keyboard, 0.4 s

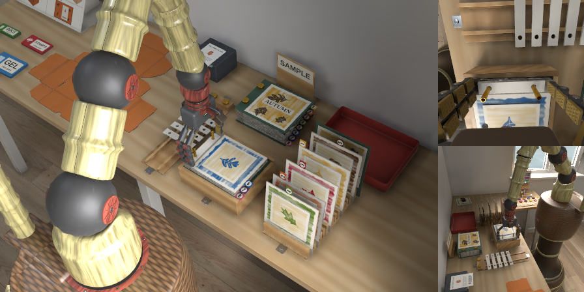R -136 1210 1072, 0 100 0, 62 0 78, 128. Base. Camera 2075, -6 75 66, 100 8 0

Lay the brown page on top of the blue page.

> d1 s1
